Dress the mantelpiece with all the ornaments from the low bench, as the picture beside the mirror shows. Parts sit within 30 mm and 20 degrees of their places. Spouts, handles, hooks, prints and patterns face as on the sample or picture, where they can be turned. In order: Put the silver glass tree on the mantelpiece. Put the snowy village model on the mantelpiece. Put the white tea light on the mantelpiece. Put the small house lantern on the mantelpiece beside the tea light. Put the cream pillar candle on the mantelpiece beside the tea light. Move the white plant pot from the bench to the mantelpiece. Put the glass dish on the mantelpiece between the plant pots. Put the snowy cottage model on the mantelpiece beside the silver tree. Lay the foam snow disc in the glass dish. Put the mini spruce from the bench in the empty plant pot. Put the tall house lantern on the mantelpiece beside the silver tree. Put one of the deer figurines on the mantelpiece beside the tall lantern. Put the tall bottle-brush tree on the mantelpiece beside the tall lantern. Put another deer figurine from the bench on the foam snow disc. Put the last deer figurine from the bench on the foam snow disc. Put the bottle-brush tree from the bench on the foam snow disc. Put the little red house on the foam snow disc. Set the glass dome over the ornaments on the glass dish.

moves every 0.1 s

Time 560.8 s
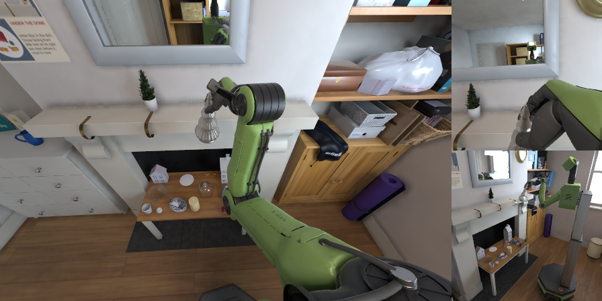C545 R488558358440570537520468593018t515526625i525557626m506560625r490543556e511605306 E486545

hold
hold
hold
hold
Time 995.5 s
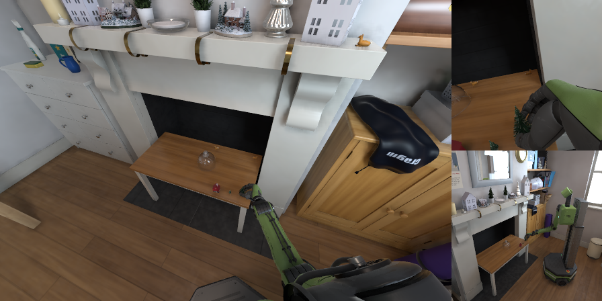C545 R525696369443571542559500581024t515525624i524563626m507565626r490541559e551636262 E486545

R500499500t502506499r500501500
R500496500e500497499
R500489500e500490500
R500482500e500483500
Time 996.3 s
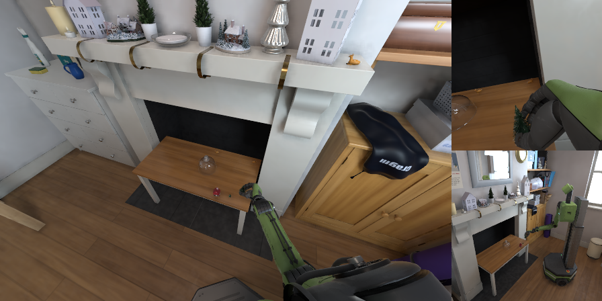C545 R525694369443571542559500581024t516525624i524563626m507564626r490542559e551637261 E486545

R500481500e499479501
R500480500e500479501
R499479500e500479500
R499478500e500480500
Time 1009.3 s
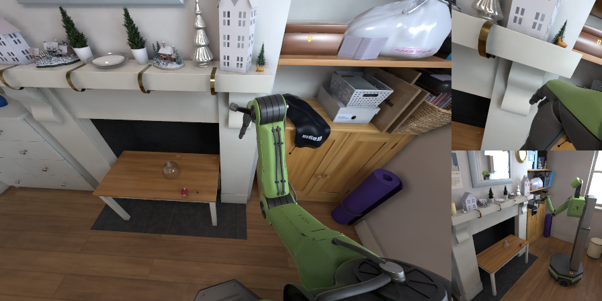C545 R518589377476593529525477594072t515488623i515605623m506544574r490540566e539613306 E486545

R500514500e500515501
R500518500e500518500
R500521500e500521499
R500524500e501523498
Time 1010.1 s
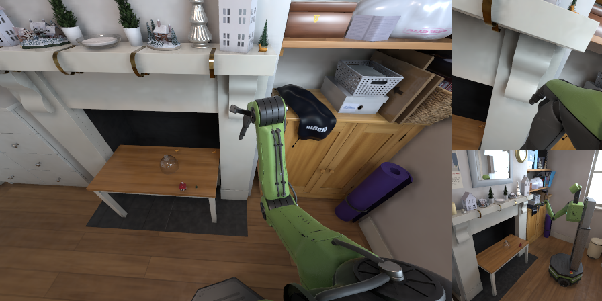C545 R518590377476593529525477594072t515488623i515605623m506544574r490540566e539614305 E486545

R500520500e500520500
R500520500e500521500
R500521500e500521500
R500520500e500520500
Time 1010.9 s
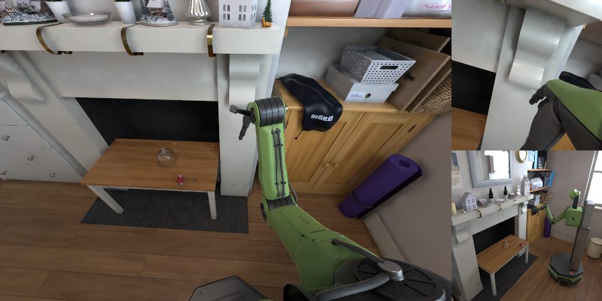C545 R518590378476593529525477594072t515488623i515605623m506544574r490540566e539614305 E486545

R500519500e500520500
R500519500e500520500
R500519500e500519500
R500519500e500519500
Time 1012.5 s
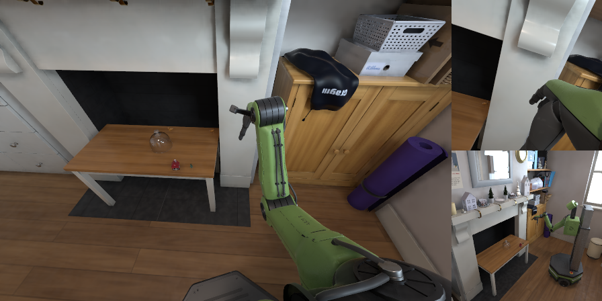C545 R518590377476593529525477594072t515488623i515605623m506544574r490540566e539614305 E486545

R500519500e500520500
R500519500e500519501
R500520500e500520500
R500519500e500520500
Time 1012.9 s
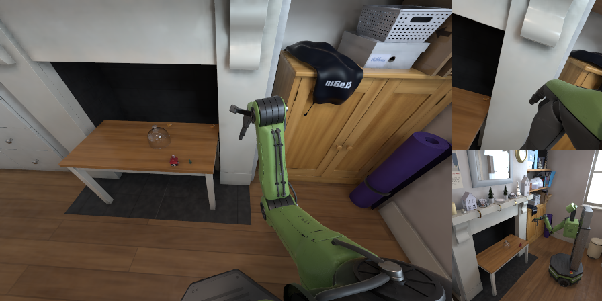C545 R518590377476593529525477594072t515488623i515605623m506544574r490540566e539614305 E486545

R500516500e499518502
R500513500e499516504
R500510500e499511503
R500506500e500506501
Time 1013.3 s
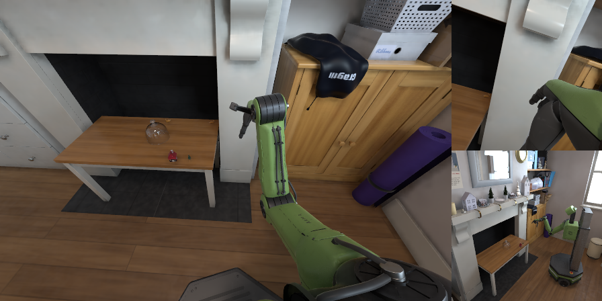C545 R518588377476593529525477594072t515488623i515605623m506544574r490540566e539613306 E486545

hold
hold
hold
hold
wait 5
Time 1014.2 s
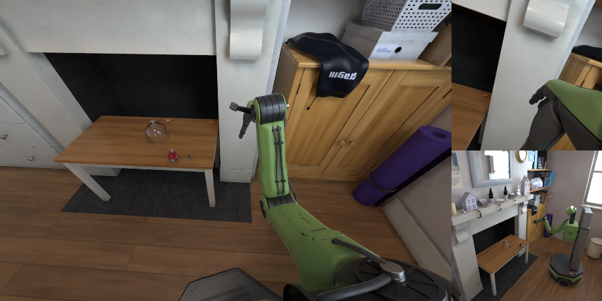C545 R518589377476593529525477594072t515488623i515605623m506544574r490540566e539613306 E486545

B504500506
B511500518
B520500531
R498502501 B528501540
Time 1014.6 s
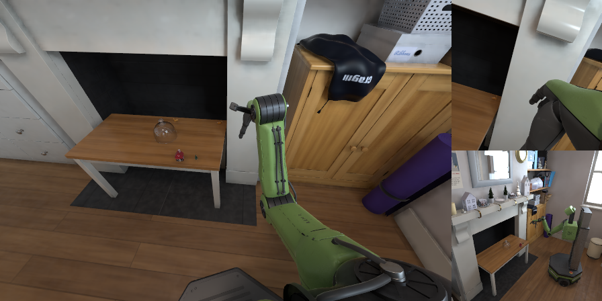C545 R518588378476593529525477594072t515488623i515605623m506544574r490540566e539613307 E486545

R498501501 B534501548
B539501555
B542502563
B544502569
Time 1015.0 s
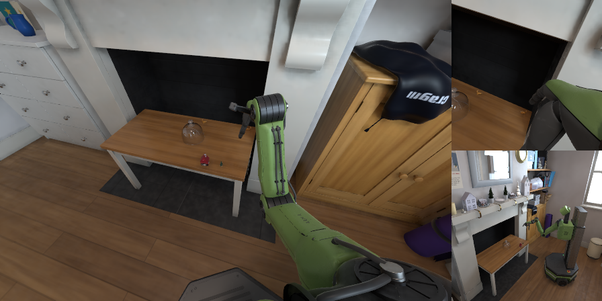C545 R517589378476593529525478594072t515488623i515605623m506544574r490540566e538613306 E486545

B543502569
B542502567
B539502563
B534501555
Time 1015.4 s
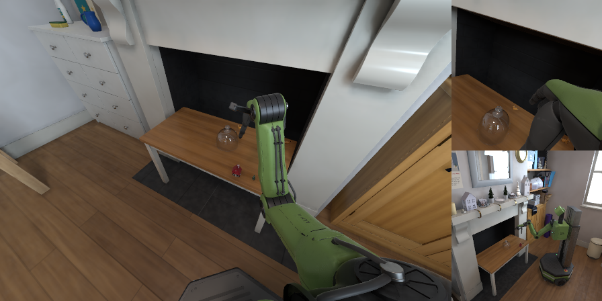C545 R517589377476593528525478594072t515488623i515605623m506544574r490540566e539613306 E486545

B528501545
B520500533
B512500520
R501499499 B506500507
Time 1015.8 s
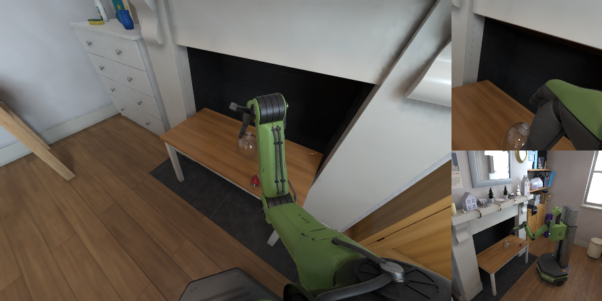C545 R518589377476593528525478594072t515488623i515605623m506544574r490540566e539613306 E486545

B509500495
B521499480
B536499463
R501502502 B548498451
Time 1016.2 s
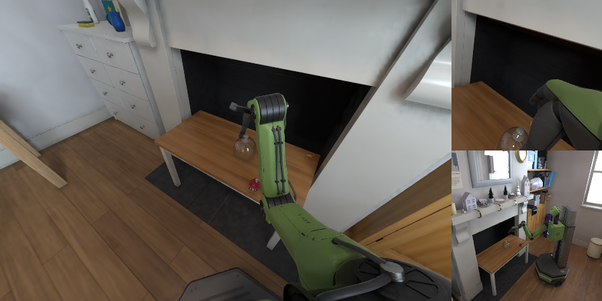C545 R518588378476593529525477594072t515488623i515605623m506544574r490540566e539613307 E486545

B556497442
R501501500 B559496438
B557496440
B551497448
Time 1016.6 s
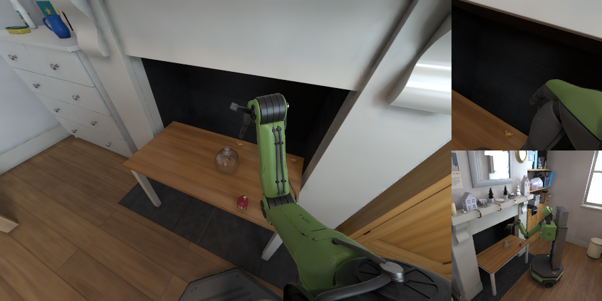C545 R518589377477593529526477594072t515488623i515605623m506544574r490540566e539613306 E486545

B542497458
B530498469
R500499499 B516499485
R499499499
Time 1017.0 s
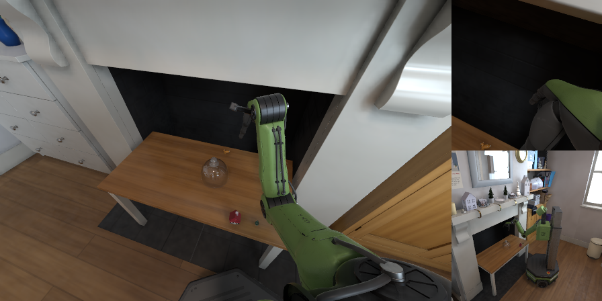C545 R518589377476593528526478594072t515488623i515605623m506544574r490540566e539613306 E486545

hold
hold
hold
hold
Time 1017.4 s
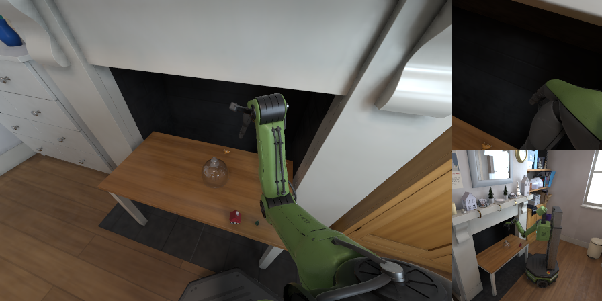C545 R518589377476593529525477594072t515488623i515605623m506544574r490540566e539613306 E486545

hold
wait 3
R496510506498498498500t500504501i500496501
R492521513496495496500t500516502i500484501
R488532518494492494500t500516499i500482496
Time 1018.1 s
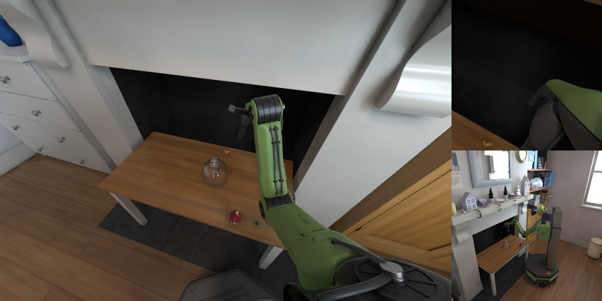C545 R516593380478594525521480596063t515493624i515599625m506544574r490540566e538613306 E486545

R486539521493491493500t500514495i500485491
R486543523493490493500t500510489i501487484
R486543524492490492500t501511485i501489488
R486543524492490492500t501511488i501490493
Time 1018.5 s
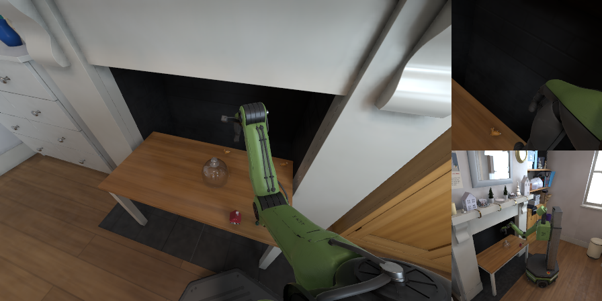C545 R511612389486599510505490599033t516512614i516577610m506544574r490540566e533613306 E486545

R486544523492490493500t501513493i501491498
R487542521493490494500i501494499
R489540519493491494500t500504499i500496500
R490537516494492495500i500498500
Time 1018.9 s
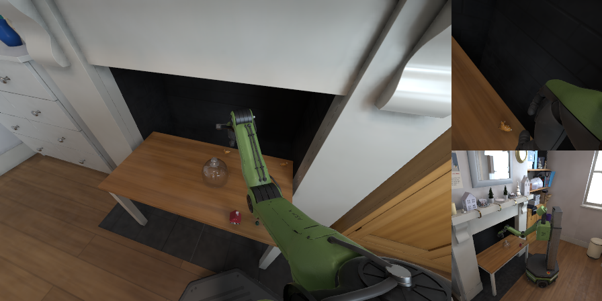C545 R505631398496600497490503599017t517524607i517569607m506544574r490540566e528608310 E486545

R491533514495493496500
R494527511496495497500t501503500
R496520507498496498500t500500499i500498500
R498511503t501503499i501496499m500500498r500500498
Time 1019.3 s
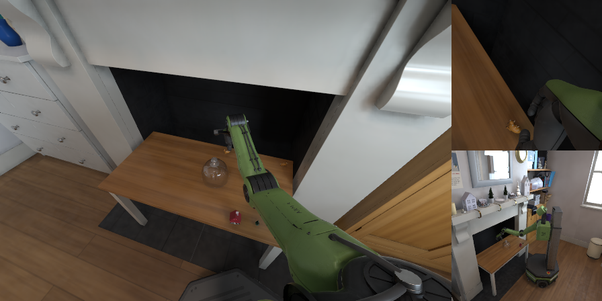C545 R503643402502599490482510598015t517525606i517567608m506544574r490540566e526602314 E486545

Rt500500499i500499500m501500500r500500501
R500499501500500500500t500503500i500498499m500500499r500500499
R500500500t500501501i499502501m500500501r500500501
hold
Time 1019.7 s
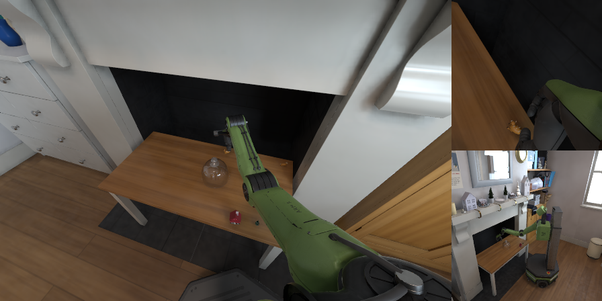C545 R502644403502599490481510598012t517527606i517565607m506544573r490540565e526602314 E486545

Ri500502500r500500501
hold
R500506500
R501516499
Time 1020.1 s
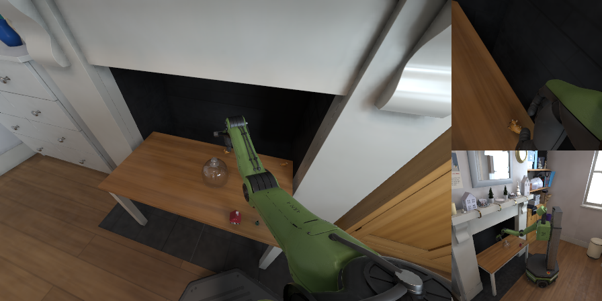C545 R502646403502599490481510598013t517527607i517567607m506544574r490540566e526602314 E486545

R501521499500499499500
R501519499
R500515499
R500512499
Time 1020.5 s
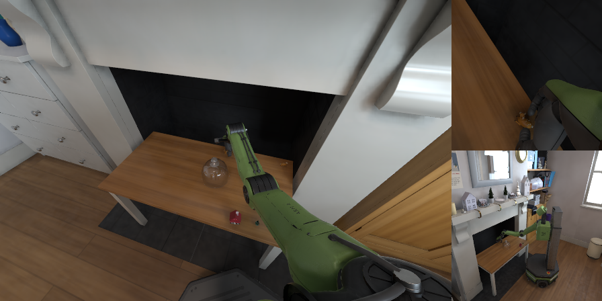C545 R503654402503599490480510597013t517527607i517567607m506544574r490540566e526603313 E486545

R500508499
hold
hold
Rt500504500i500497501
Rt500505500i500496501
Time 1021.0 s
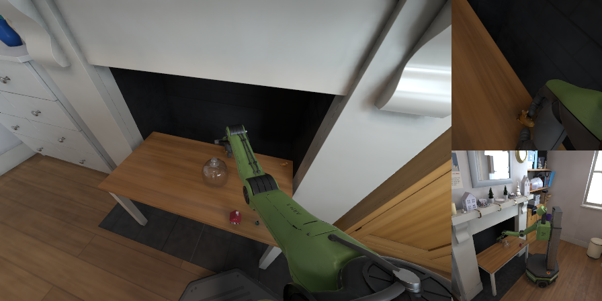C545 R503655402503599490480510598012t517528607i518567607m506544574r490540566e526603313 E486545

Ri500496501
Ri500495500
Rt500501500i500495500
Rt501501500i501495500
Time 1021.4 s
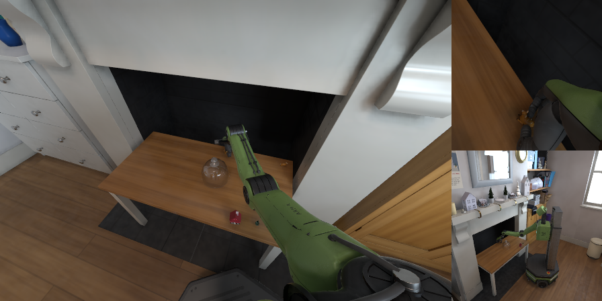C545 R503655402503599490480510598005t517532607i518561608m506544574r490540566e526604313 E486545

Rt500502500i500495500
Rt500503500i501495500
Rt500500499i500499499
Rt501502498i501498498m500500498r500500498
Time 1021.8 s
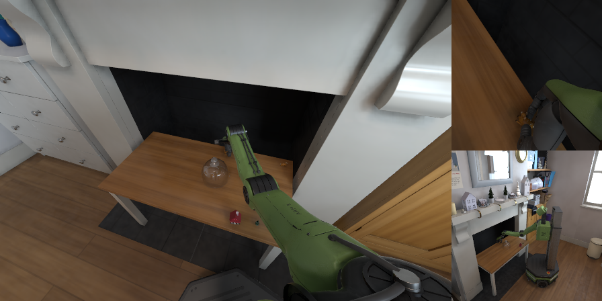C545 R503655402503599490480510597003t517533607i518558608m506544574r490540566e526604313 E486545

Rm500500497r500500497
Rt500504498i500496499m500500497r500500497
Ri500496499m500500497r500500497
Rm500500497r500500497
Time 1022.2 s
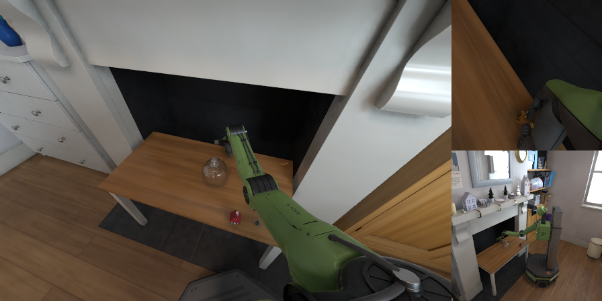C545 R503655402503599490480510597002t518534606i518558608m506544571r490540562e526604313 E486545

Rt500503499m500500497r500500497
R500500500m500500497r500501497
R500495500
R500489500m500500497r500501498
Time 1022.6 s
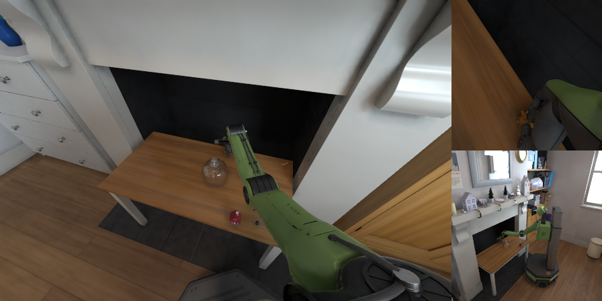C545 R503654402503599490480511597002t518534606i518558608m506544567r490541559e526604313 E486545

R500484501
R500481500
R501482495
R503484488501501500500
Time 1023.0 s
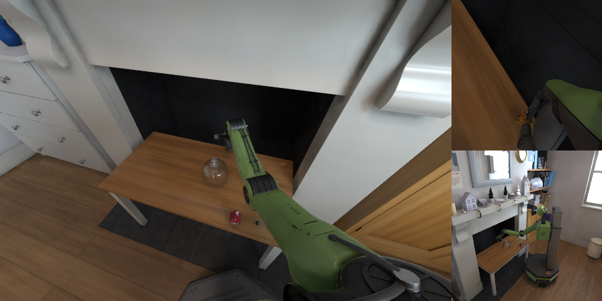C545 R503647401503599490480510598002t518534606i518558608m507544565r490542557e526604312 E486545

R504488480501501501500
R505489474501501501500
R506489471501502501500
R507487469502502501500
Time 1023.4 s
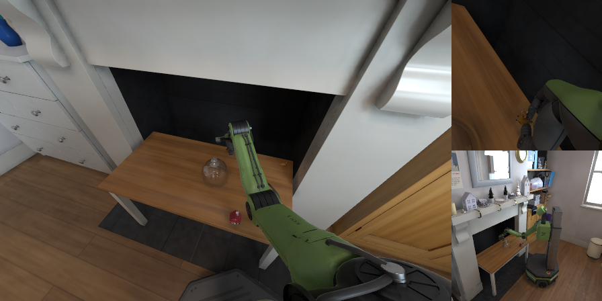C545 R505641391501600493482508598002t518534606i518558608m507544565r490542557e529614304 E486545

R508487466502502501500
R508487463502502501500
R509487461502501501500
R509487458502502501500
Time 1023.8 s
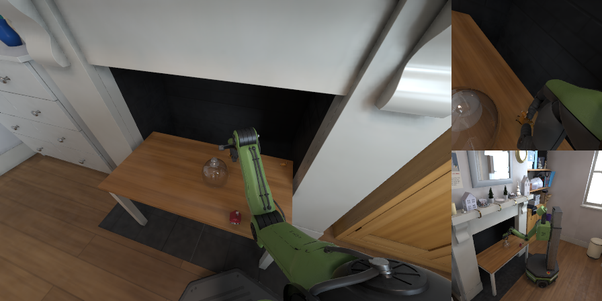C545 R509636375499600497485503599002t518534606i518558608m507544565r490542557e532624293 E486545

R510486456503502502500
R510486455503502502500
R510486455503502502500
R510486457502502501500
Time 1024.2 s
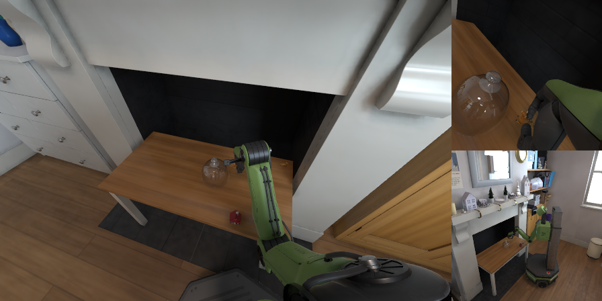C545 R513629355496600503488497599002t518534606i518558608m507544565r490542557e536631280 E486545

R508488463502501501500
R506492473502501501500
R503496486
hold
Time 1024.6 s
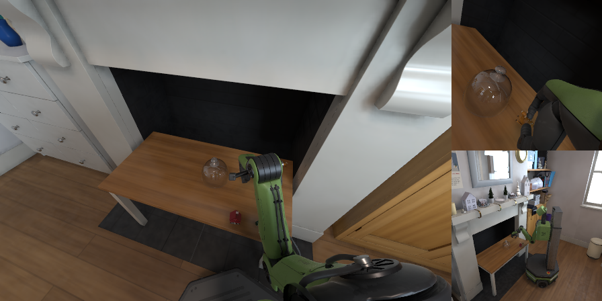C545 R516626343495600506490494599002t518534606i518558608m507544565r490542557e539634272 E486545

R499500500
hold
hold
Rt500502499i501495497m500501500r500501500 B500500496
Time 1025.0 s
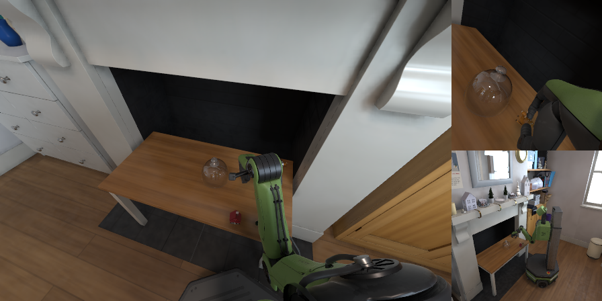C545 R516626343495600505489494599002t518534606i518558608m507544565r490542557e539634272 E486545

B500500489
B500500481
B500500473
R501500500 B499500466
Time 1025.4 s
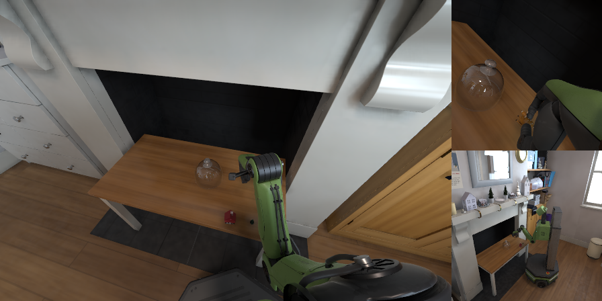C545 R516626343495600505489494599002t518534606i518557608m506545565r490542557e538634273 E486545

B499500459
B500500452
B500500446
B500500441
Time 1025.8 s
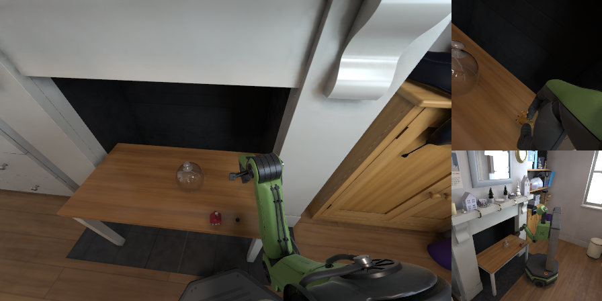C545 R516626343495600505490494599002t518534606i518557608m506545565r490542557e538634273 E486545

B499500436
B499500432
B499500427
R501500500500501500500 B499500424
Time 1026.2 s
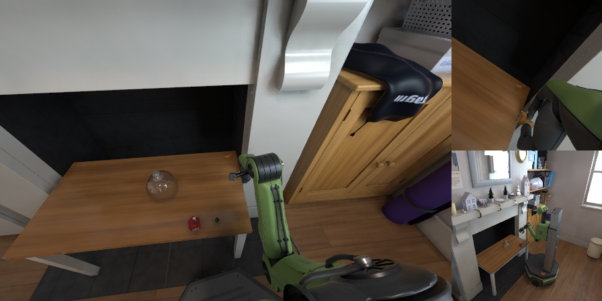C545 R516626343495600505490494599002t518534606i518557608m506545565r490542557e537634273 E486545

B499500421
B499500419
B499500418
B499500417
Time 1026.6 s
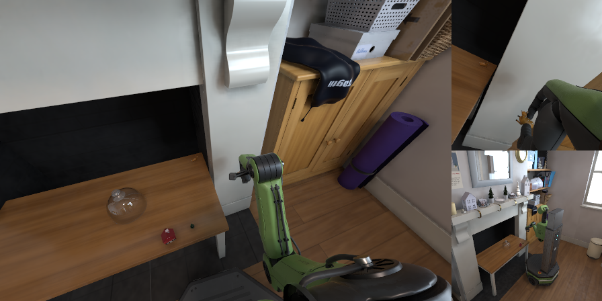C545 R517626343495600505490494599002t518534606i518557608m506545565r490542557e538634274 E486545

B499500417
B499500419
B499499420
B499499422
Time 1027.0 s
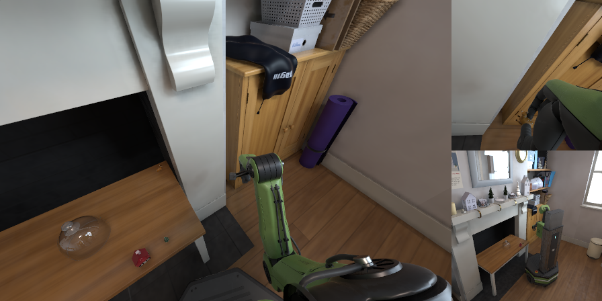C545 R516626343495600505490494599002t518534606i518557608m506545565r490542557e538634274 E486545

B499499426
B499499430
B499499434
B499499440
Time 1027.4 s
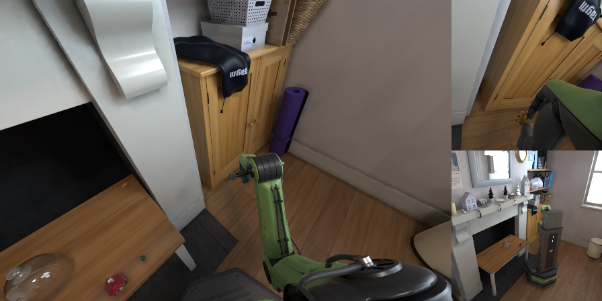C545 R516626343495600505490494599002t518534606i518557608m506545565r490542557e538634273 E486545

B500499445
B500499451
R499500500 B499499458
B499499465
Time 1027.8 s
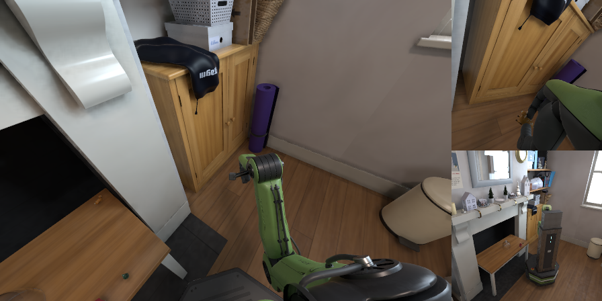C545 R516626343495600505490494599002t518534606i518557608m506545565r490542557e538634273 E486545

B499499471
B499499479
B499499487
R499499500500499500500
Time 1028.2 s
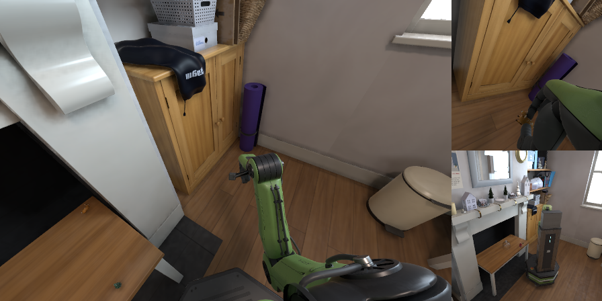C545 R516626343495600505490494599002t518534606i518557608m506545565r490542557e539634273 E486545

B495499499
R500500500500500500500 B486499501
B474499497
B464500490
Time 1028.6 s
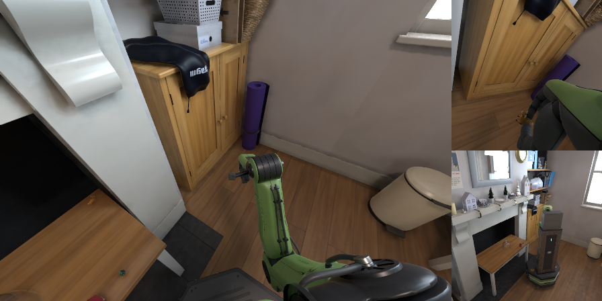C545 R516626343495600505490495599002t518534606i518557608m506545565r490542557e539634274 E486545

B455501486
B448501487
B441501490
B437502491
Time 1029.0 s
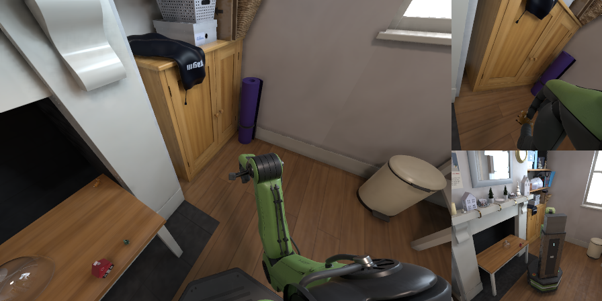C545 R516626343495600505490494599002t518534606i518557608m506545565r490542557e538634276 E486545

B434502491
B433502494
B435502496
B439503496
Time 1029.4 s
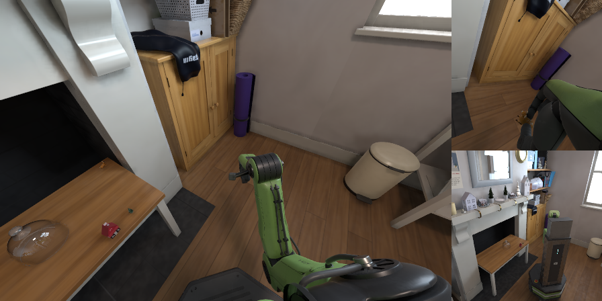C545 R516625343495600505490494599002t518534606i518557608m506545565r490542557e538634276 E486545

B443503497
B449502501
B457502504
B467502503
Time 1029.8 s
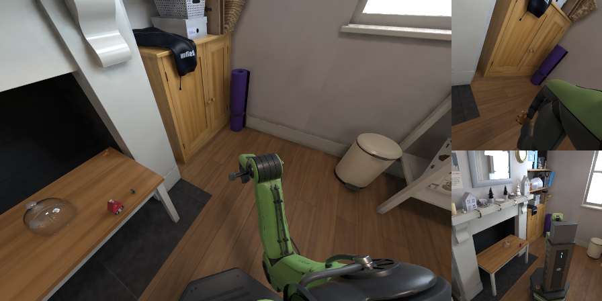C545 R516625343495600505490494599002t518534606i518557608m506545565r490542557e538634275 E486545

B477502503
B488502504
B497502505
B501502508
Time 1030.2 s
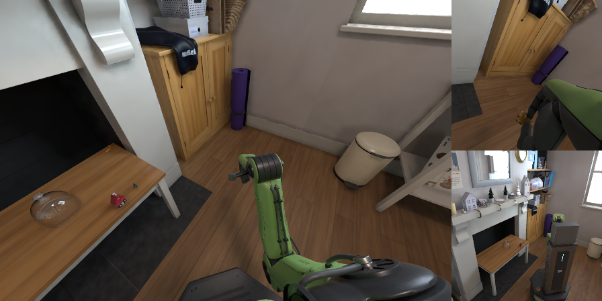C545 R516625343495600505490494599002t518534606i518557608m506545565r490542557e539634272 E486545

B501502513
B500502521
R499500500 B500502529
B500502537
